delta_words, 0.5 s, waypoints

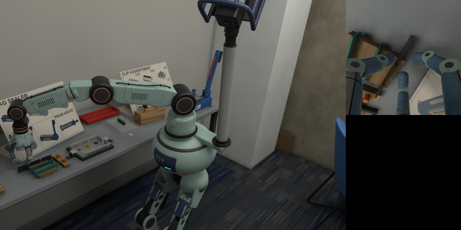R -595 865 1239, 0 100 0, -74 0 67, 30, tips 0 -23 146, 20 11 146, -20 11 147. Base. Camera 920, 4 43 90, 100 -8 0

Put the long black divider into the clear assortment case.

R right 1 down 18 tipaway 0 close 15t500509500i494497500m508496500 B500500500
